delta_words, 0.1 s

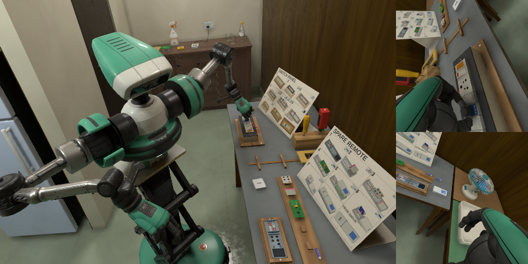R -173 676 491, 0 100 -1, 93 -1 -36, 66, tips 16 6 125, 23 87 126, 6 87 126, -10 40 66, -21 39 60. L 202 910 1447, 31 92 25, -36 -13 92, 11, tips 16 -27 124, 16 -62 124, 7 -45 63, -10 -43 56, -22 -41 51. Base. Camera 993, -6 56 83, 99 10 0

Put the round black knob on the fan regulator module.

R right 0 open 1t500500500i500500500m500500500r500500500l500500500 L near 1 tipaway 0 open 7t500502500i499490501m500501506r500502506l500501504 B500500500
